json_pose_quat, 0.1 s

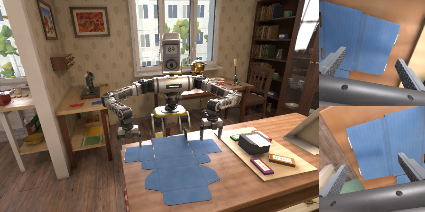R 482 -333 56, 0 4 -100, 0 100 4, 100. L 482 144 56, 0 -4 -100, 0 100 -4, 100. Base. Camera 1386 -260 636, -93 11 -36, 13 99 -4
{"right": {"position": [0.482, -0.333, 0.056], "rotation": [0.002, -0.002, 1.000, 0.018], "gripper": 0.100}, "left": {"position": [0.482, 0.144, 0.056], "rotation": [0.002, 0.002, 1.000, -0.018], "gripper": 0.100}, "base": [0.000, 0.000, 0.000]}

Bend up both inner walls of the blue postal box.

{"right": {"position": [0.482, -0.331, 0.028], "rotation": [0.001, 0.002, 1.000, 0.018]}, "left": {"position": [0.484, 0.145, 0.029]}}
